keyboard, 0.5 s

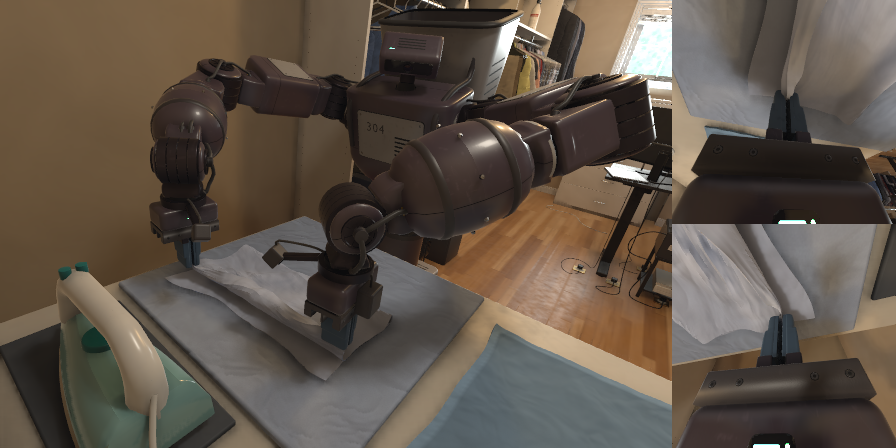R -228 342 556, -1 100 1, -72 0 -70, 3. L 36 341 387, 0 100 0, 53 0 85, 2. Camera 395, 4 42 91, 100 -10 0

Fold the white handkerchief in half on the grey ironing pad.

R> a15 f15 s18 e1 z2 L> a14 f15 s19 z2
